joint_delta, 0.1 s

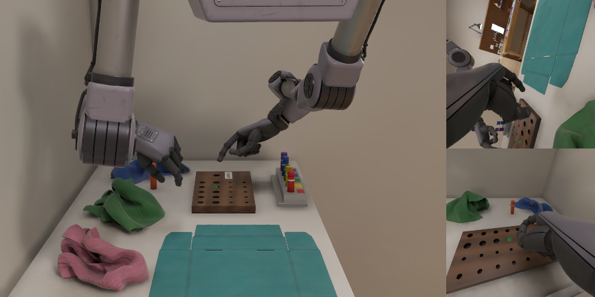R joints 25 -6 63 41 -79 -42, 513 -65 81, -33 33 -88, 67 74 3, 0, tips 32 78 94, 26 110 121, 5 40 64, -11 38 59, -27 36 54. L joints -12 8 115 62 -101 -124, 307 144 116, 34 -41 -85, 64 76 -11, 21, tips 15 -21 124, 23 -71 126, 5 -44 74, -11 -40 66, -27 -38 59. Torso joints 708. Base. Camera -1011 251 533, 95 -17 -25, -17 -99 0

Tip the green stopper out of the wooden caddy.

Rt500500500i500500500m500500500r500500500l500500500 L501500499500500502501t500500500i500499500m500500500r500500500l500500499 B500500500
